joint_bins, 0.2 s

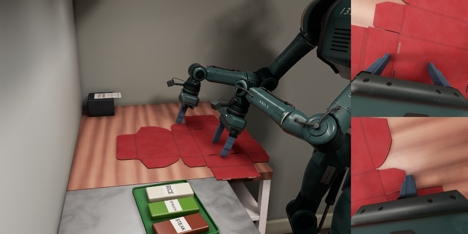R joints 32 16 -18 76 21 -84 7, 582 -246 15, 33 2 -94, 10 -100 1, 0. L joints 37 10 -62 93 17 -93 67, 459 11 17, 37 3 -93, 10 -100 0, 100. Torso joints 492. Base. Camera 655 1067 508, -4 -94 -34, -100 4 0

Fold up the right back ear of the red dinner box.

128 127 127 128 127 128 129 0 128 128 128 128 128 128 128 232 128 128 128 128
